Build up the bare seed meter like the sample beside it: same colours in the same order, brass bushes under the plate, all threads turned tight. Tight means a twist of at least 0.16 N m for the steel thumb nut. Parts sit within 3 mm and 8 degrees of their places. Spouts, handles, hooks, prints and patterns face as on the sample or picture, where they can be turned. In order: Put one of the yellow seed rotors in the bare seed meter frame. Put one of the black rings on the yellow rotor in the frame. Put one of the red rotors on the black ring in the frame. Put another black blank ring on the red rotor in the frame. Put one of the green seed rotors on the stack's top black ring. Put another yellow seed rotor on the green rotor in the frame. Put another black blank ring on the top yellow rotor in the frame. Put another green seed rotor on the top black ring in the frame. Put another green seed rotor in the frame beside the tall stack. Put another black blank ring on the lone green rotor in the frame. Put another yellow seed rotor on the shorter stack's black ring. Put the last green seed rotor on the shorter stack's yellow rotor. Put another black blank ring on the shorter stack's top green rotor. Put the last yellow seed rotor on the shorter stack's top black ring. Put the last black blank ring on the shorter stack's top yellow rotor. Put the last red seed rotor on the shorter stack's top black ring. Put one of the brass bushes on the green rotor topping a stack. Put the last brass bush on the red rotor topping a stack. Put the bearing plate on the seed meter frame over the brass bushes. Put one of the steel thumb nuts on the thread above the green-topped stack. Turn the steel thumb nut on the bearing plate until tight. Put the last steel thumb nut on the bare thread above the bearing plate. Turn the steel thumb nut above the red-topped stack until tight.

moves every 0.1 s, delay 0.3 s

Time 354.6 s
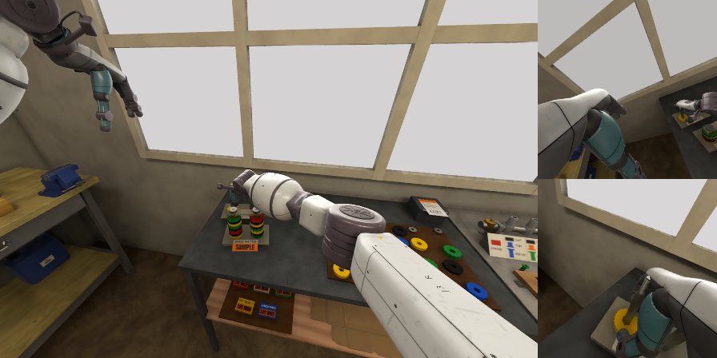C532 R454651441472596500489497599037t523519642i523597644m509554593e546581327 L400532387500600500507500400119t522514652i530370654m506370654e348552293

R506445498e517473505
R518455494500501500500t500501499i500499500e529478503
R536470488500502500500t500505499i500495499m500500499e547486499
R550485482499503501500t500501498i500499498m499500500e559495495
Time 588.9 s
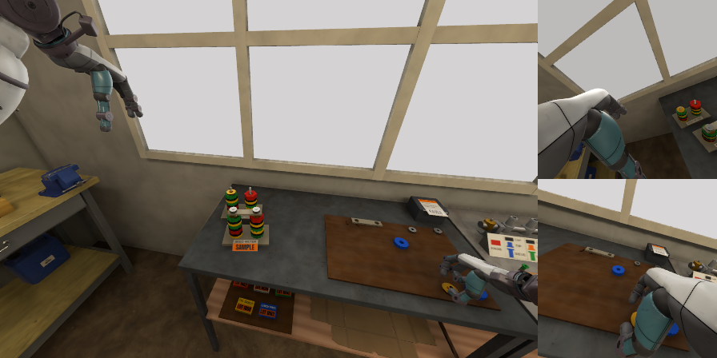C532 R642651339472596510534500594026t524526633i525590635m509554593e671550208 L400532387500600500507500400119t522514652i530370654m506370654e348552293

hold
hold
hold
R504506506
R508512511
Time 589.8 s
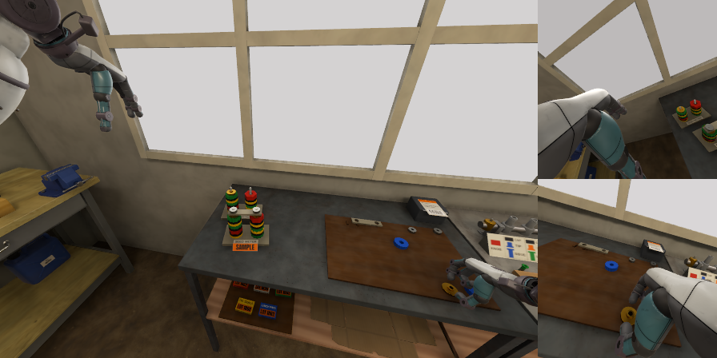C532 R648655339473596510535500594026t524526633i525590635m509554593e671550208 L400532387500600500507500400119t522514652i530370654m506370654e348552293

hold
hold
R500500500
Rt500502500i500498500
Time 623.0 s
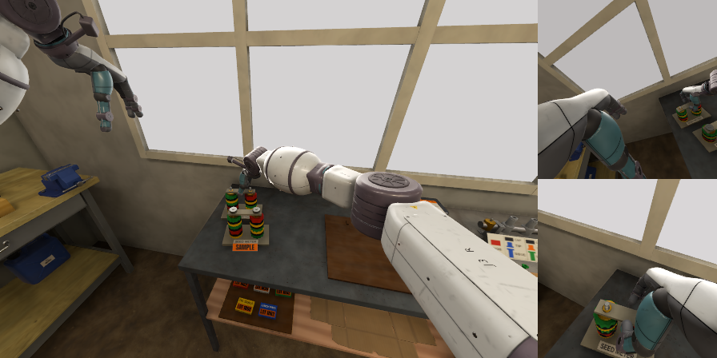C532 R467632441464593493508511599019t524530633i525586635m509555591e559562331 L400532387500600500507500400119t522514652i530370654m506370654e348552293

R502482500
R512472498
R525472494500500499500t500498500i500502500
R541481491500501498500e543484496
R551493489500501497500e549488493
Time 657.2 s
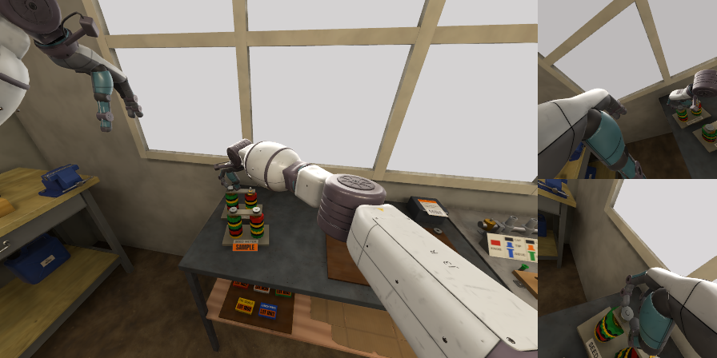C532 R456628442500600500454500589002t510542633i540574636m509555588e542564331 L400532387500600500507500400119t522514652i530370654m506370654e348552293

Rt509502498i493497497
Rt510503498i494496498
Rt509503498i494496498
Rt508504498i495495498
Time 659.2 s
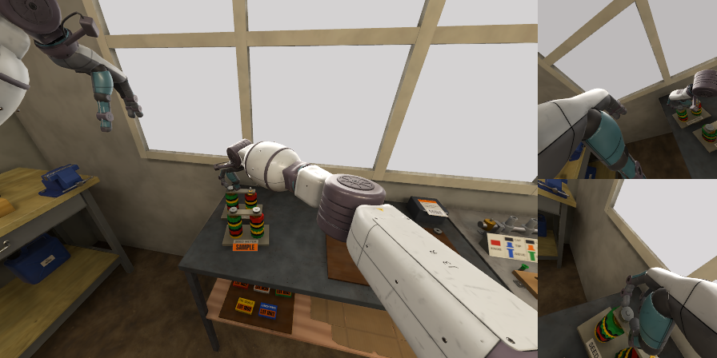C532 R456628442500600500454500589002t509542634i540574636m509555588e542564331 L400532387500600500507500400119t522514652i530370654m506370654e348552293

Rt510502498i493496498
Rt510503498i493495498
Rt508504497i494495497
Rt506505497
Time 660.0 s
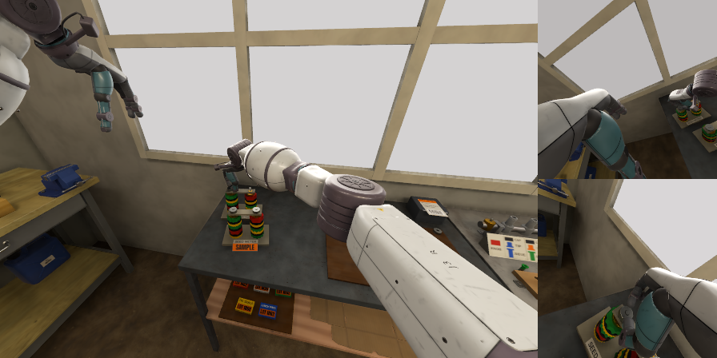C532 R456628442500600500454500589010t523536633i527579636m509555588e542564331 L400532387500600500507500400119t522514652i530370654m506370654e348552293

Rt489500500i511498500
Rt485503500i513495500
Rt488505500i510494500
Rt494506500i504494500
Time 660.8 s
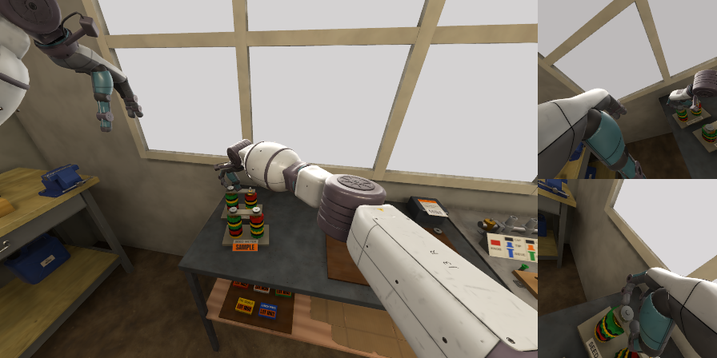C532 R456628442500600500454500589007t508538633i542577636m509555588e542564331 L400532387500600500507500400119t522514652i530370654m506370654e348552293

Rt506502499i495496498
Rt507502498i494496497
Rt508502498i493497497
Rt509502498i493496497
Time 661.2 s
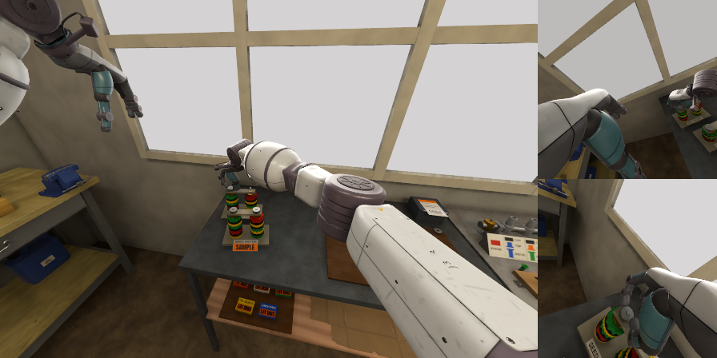C532 R456628442500600500454500589002t511542633i540574636m509555588e542564331 L400532387500600500507500400119t522514652i530370654m506370654e348552293

Rt509503498i493496497
Rt509503498i494495497
Ri495495497
Rt503499500i497500499
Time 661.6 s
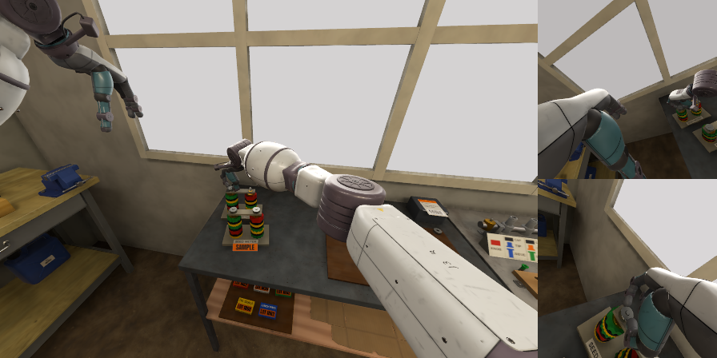C532 R456628442500600500454500589008t517538634i534578637m509555588e542564331 L400532387500600500507500400119t522514652i530370654m506370654e348552293

Rt502498500i499503499
Rt501497500i500505500
Rt497497500i503503500
R500500500t491499500i509500500
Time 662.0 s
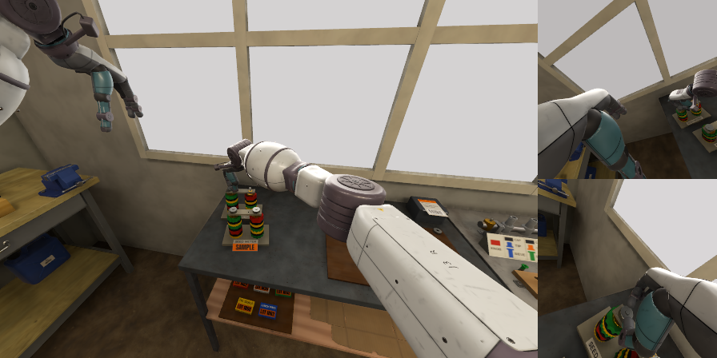C532 R456628442500600500454500589010t524536633i526579636m509555588e542564331 L400532387500600500507500400119t522514652i530370654m506370654e348552293

R500500500t486502500i513496500
Rt486505500i513494500
Rt492506500i507494500
Rt499507500i501493499
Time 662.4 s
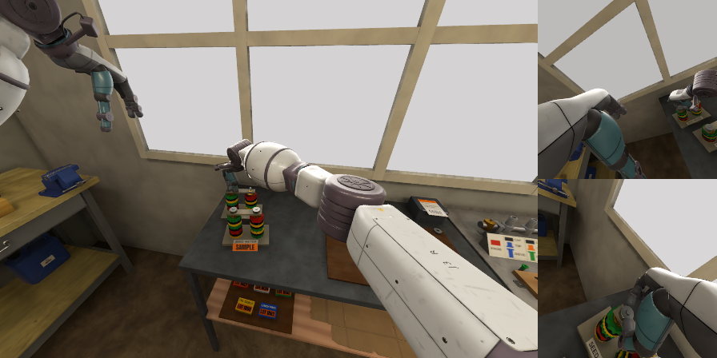C532 R456628442500600500454500589015t521533633i530583636m509555588e542564331 L400532387500600500507500400119t522514652i530370654m506370654e348552293

Rt504508499i496492498
Rt505507499i495493498
Rt505503499i496495498
Rt505502499i495496498
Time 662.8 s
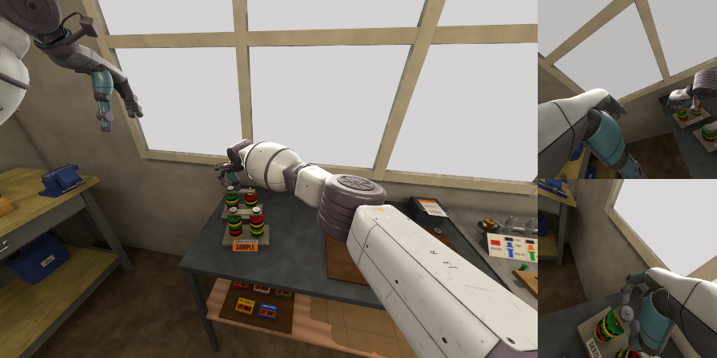C532 R456628442500600500454500589005t508539633i542575636m509555588e542564331 L400532387500600500507500400119t522514652i530370654m506370654e348552293

Rt507501498i495497497
Rt508501498i494497497
Rt509502498i493497497
Rt509502498i493497497
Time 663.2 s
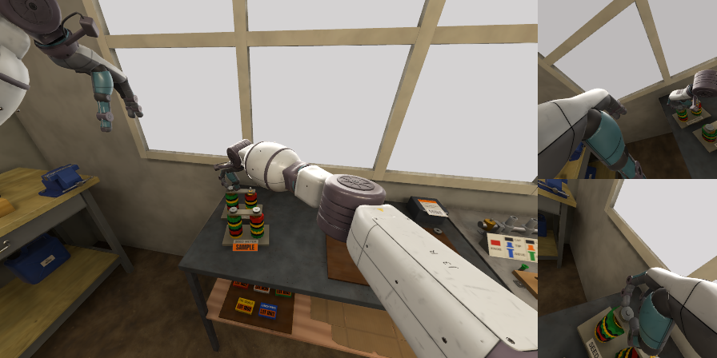C532 R456628442500600500454500589002t511541634i539574636m509555588e542564331 L400532387500600500507500400119t522514652i530370654m506370654e348552293

Rt509503498i494496497
Rt508504498i495495497
hold
Rt502498500i498502500
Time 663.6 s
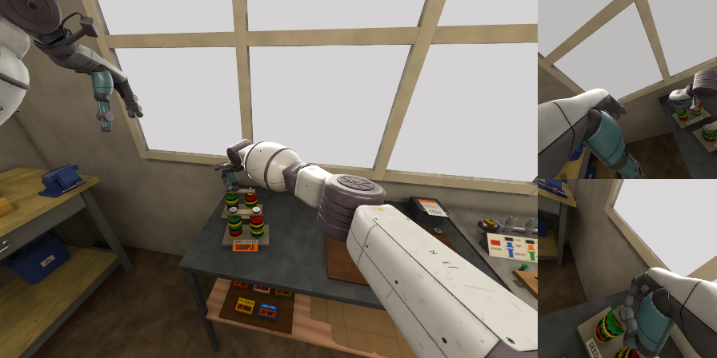C532 R456628442500600500454500589008t518538633i532578636m509555588e542564331 L400532387500600500507500400119t522514652i530370654m506370654e348552293

Rt502497500i500504500
Rt500497500i502504500
Rt494498500i507502500
Rt487501500i511498500
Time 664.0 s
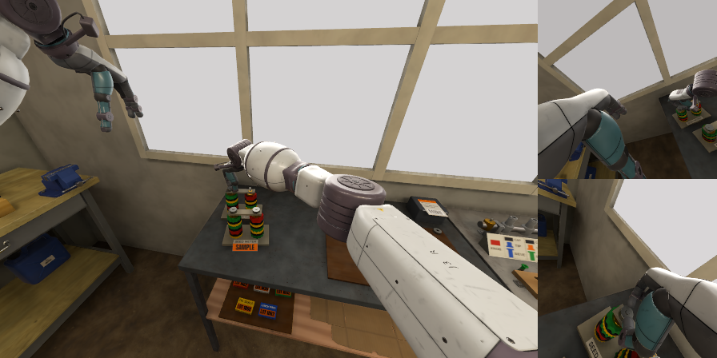C532 R456628442500600500454500589010t524536633i526579636m509555588e542564331 L400532387500600500507500400119t522514652i530370654m506370654e348552293

Rt484504500i513494500
Rt489505500i509494500
Rt496506499i503493499
Rt503507499i498493498
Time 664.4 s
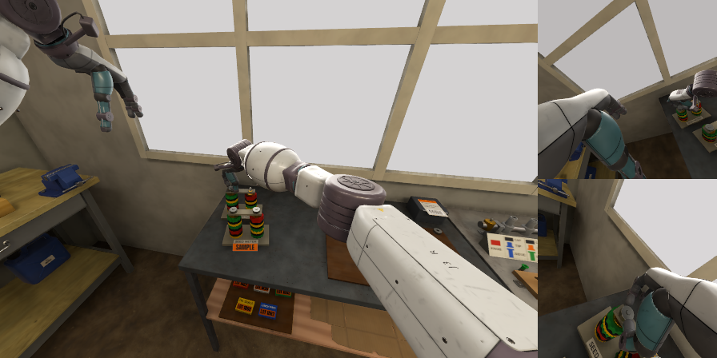C532 R456628442500600500454500589014t518534633i533582636m509555588e542564331 L400532387500600500507500400119t522514652i530370654m506370654e348552293

Rt505508499i495492498
Rt506505500i496495499
Ri496496499
Rt506502499i495497498
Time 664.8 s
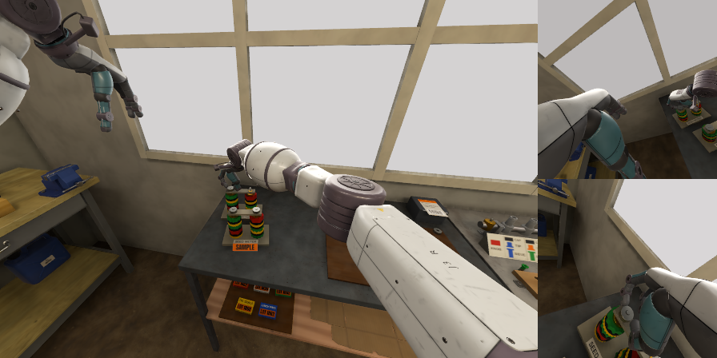C532 R456628442500600500454500589004t509540633i541574635m509555588e542564331 L400532387500600500507500400119t522514652i530370654m506370654e348552293

Rt507501498i494497497
Rt508501498i493497497
Rt509502498i493497497
Rt510503498i494496497
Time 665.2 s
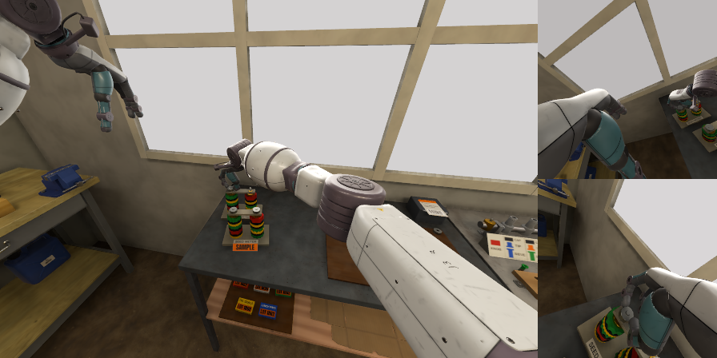C532 R456628442500600500454500589003t511541634i539575637m509555588e542564331 L400532387500600500507500400119t522514652i530370654m506370654e348552293

Rt509504498i495496498
Rt507504498i496495498
Rt503499499i497500499
Rt502498499i499503499
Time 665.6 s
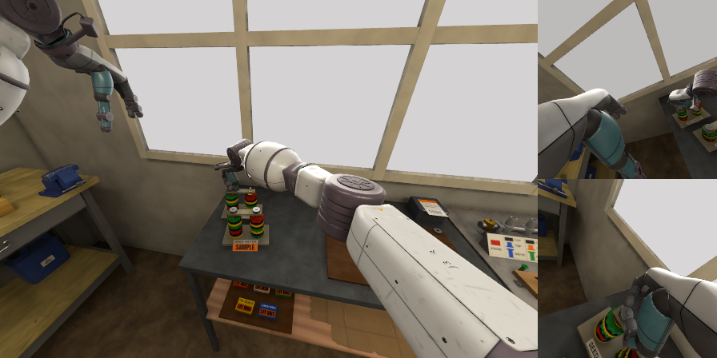C532 R456628442500600500454500589009t518537633i531578636m509555588e542564331 L400532387500600500507500400119t522514652i530370654m506370654e348552293

Rt501497500i501504500
R500501500t497498500i505503500
Rt490500500i510499500
Rt485503500i513495500
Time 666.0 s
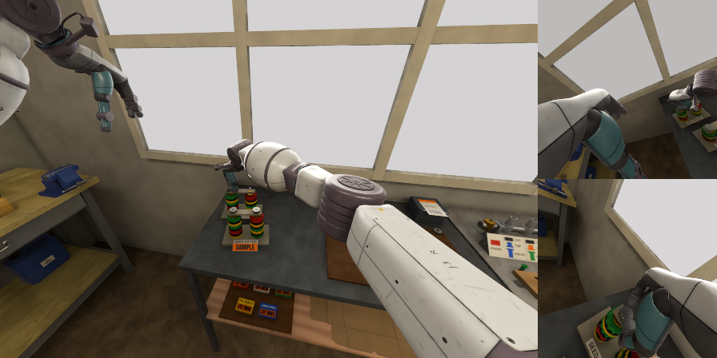C532 R456628442500600500454500589011t523535633i526580635m509555588e542564331 L400532387500600500507500400119t522514652i530370654m506370654e348552293

Rt486505500i511494500
Rt493506500i505494500
Rt501507499i500493499
Rt505508499i496492499
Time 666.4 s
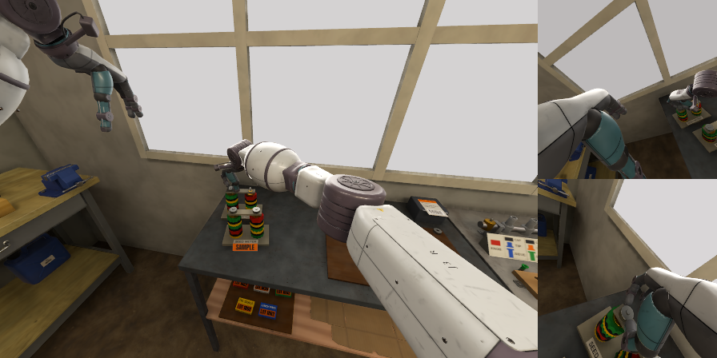C532 R456628442500600500454500589013t515534633i536581635m509555588e542564331 L400532387500600500507500400119t522514652i530370654m506370654e348552293

Rt506505499
Ri496495498
Rt506502499i495496498
Rt507502499i494497498
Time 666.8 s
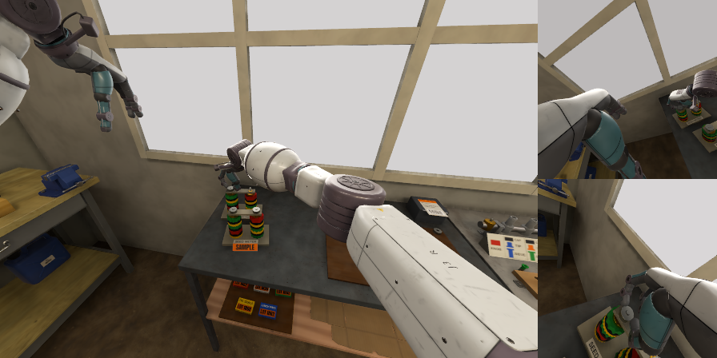C532 R456628442500600500454500589002t510542633i541574635m509555588e542564331 L400532387500600500507500400119t522514652i530370654m506370654e348552293

Rt508501498i493497497
Rt509502498i493497497
Rt510503498i494497497
Rt509503498i494496497
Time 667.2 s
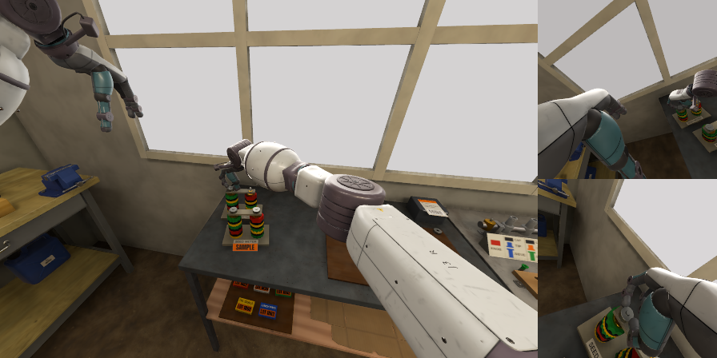C532 R456628442500600500454500589004t512540633i538575637m509555588e542564331 L400532387500600500507500400119t522514652i530370654m506370654e348552293

Rt508504498i495495498
Rt504499499i496499499
Rt503498499i499502499
Rt501497499i500504500
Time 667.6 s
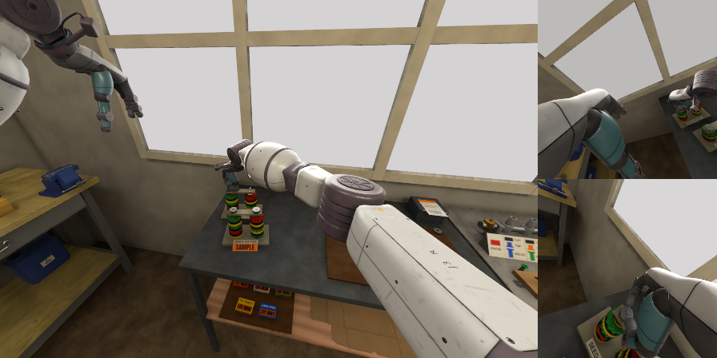C532 R456628442500600500454500589010t520537634i530579636m509555588e542564331 L400532387500600500507500400119t522514652i530370654m506370654e348552293

Rt499498500i503504500
Rt493499500i508501500
Rt487502500i513497500
Rt485504500i513494500
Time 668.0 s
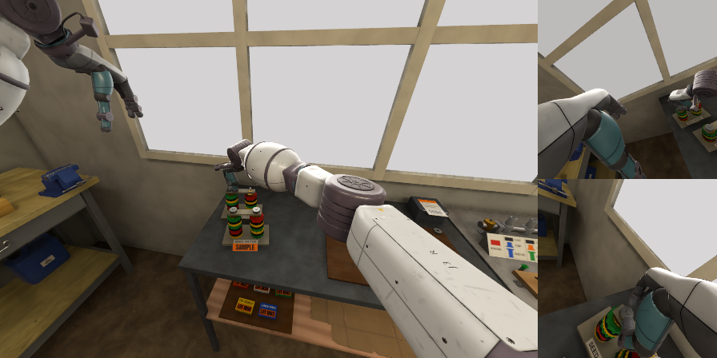C532 R456628442500600500454500589013t524534633i526581635m509555588e542564331 L400532387500600500507500400119t522514652i530370654m506370654e348552293

Rt490506500i508493500
Rt497507500i501493500
Rt504508499i497492498
Rt505507499i495493498
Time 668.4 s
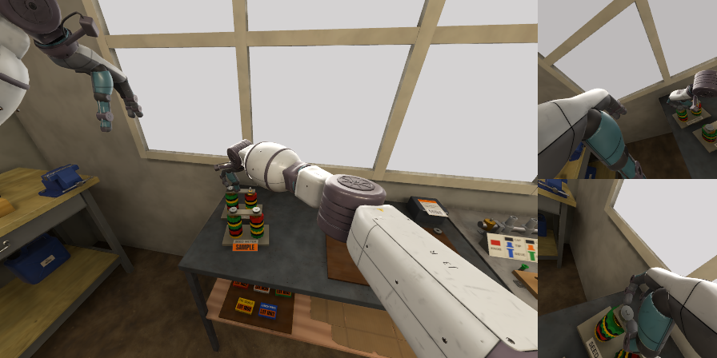C532 R456628442500600500454500589012t512535633i539580636m509555588e542564331 L400532387500600500507500400119t522514652i530370654m506370654e348552293

Rt505504499
Rt506503499i496496498
Rt507502499i495496498
Rt509501499i494497498
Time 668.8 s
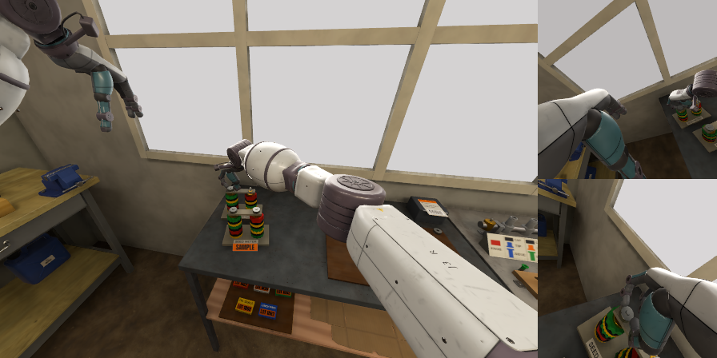C532 R456628442500600500454500589002t510542633i541574636m509555588e542564331 L400532387500600500507500400119t522514652i530370654m506370654e348552293

Rt510502498i493497497
Rt510502498i493496498
Rt509503497i493496497
Rt508504497i494495497
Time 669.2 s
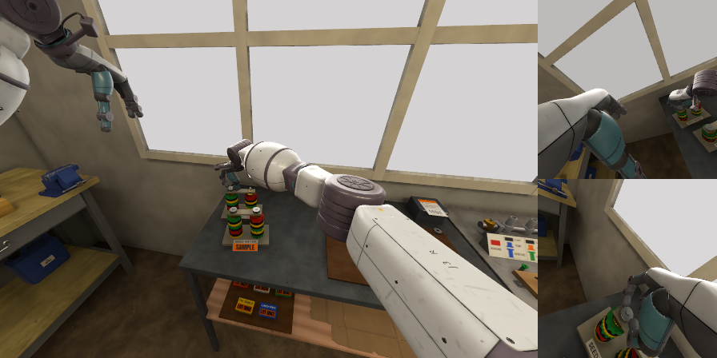C532 R456628442500600500454500589005t512539634i537576636m509555588e542564331 L400532387500600500507500400119t522514652i530370654m506370654e348552293

Rt507505497
Rt503499499i498501500
Rt501497499i500504500
Ri501504500
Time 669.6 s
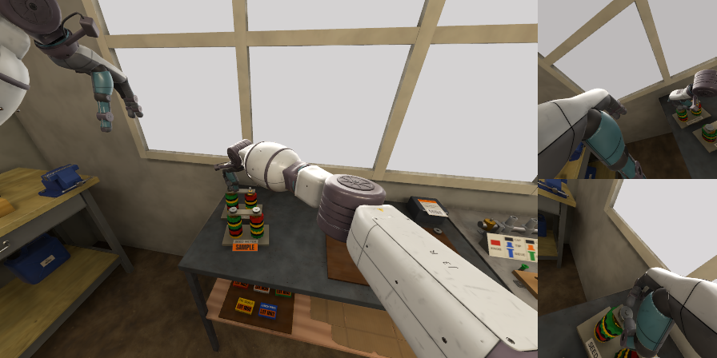C532 R456628442500600500454500589010t521536634i528579636m509555588e542564331 L400532387500600500507500400119t522514652i530370654m506370654e348552293

Rt495498500i506502500
Rt489501500i511498500
Rt485503500i514495500
Rt487505500i510494500
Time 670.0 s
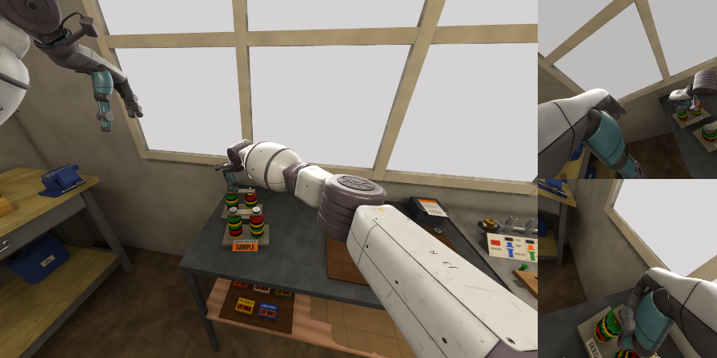C532 R456628442500600500454500589013t524535633i526581635m509555588e542564331 L400532387500600500507500400119t522514652i530370654m506370654e348552293

Rt494506500i504494500
Rt501507500i498493499
Rt505508499i496492498
Rt506505499i496494498
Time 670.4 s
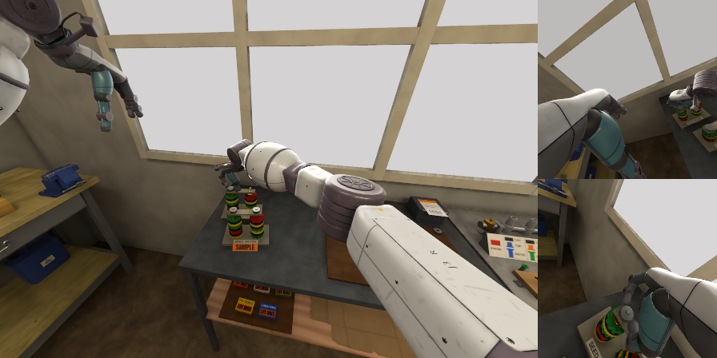C532 R456628442500600500454500589010t510536633i541578636m509555588e542564331 L400532387500600500507500400119t522514652i530370654m506370654e348552293

Ri496495498
Rt506502499i495496498
Rt507502499i494496498
Rt508501498i493497497
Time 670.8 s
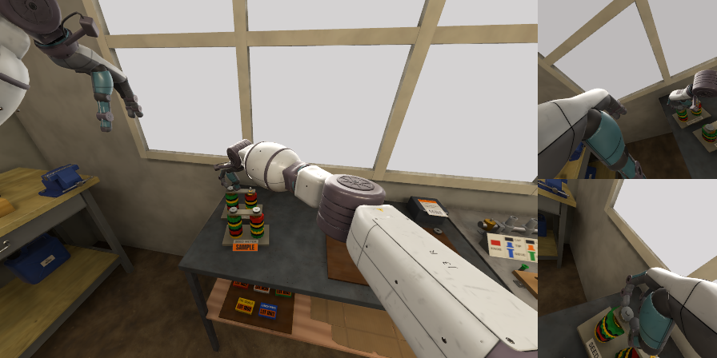C532 R456628442500600500454500589002t510542633i540574636m509555588e542564331 L400532387500600500507500400119t522514652i530370654m506370654e348552293

Rt509502498i493496497
Rt509503498i493496497
Rt510503498i494495497
Rt510504498i495495497
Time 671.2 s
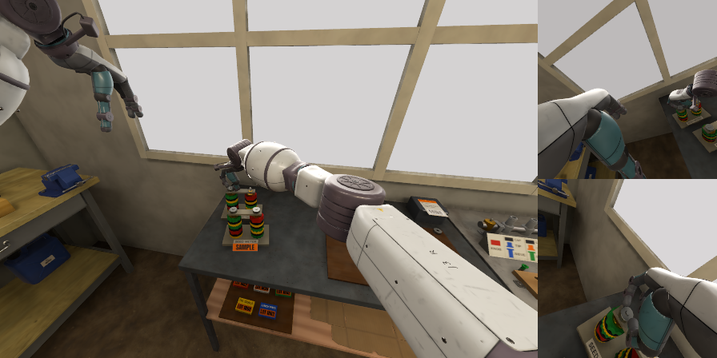C532 R456628442500600500454500589006t514539634i536577637m509555588e542564331 L400532387500600500507500400119t522514652i530370654m506370654e348552293

Rt507504498
Rt505501499i499499499
Rt504497499i500504500
Rt504496500i501505501
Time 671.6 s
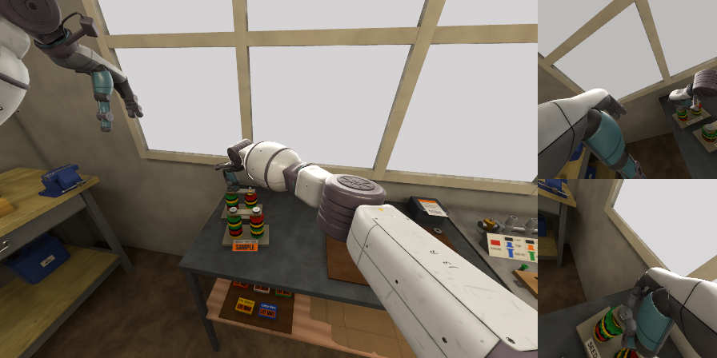C532 R457628442500600500453500588009t520537634i527578636m509555588e542564331 L400532387500600500507500400119t522514652i530370654m506370654e348552293

hold
Ri500502500
hold
hold
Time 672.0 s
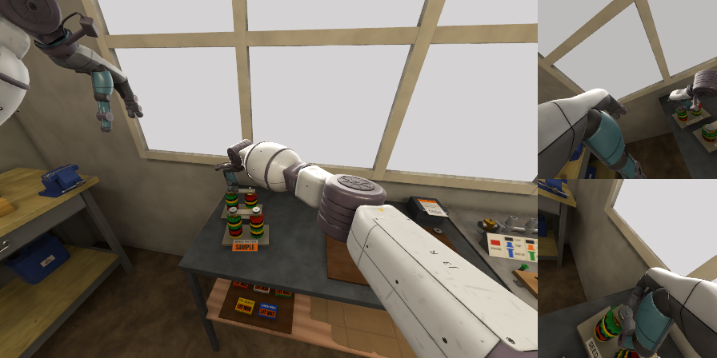C532 R456628442500600500453500589013t524534633i526581635m509555588e542564331 L400532387500600500507500400119t522514652i530370654m506370654e348552293

Rm500500501
Ri499501500m500500504
Rt499499500i499502500m500500505
R500501500500501500500
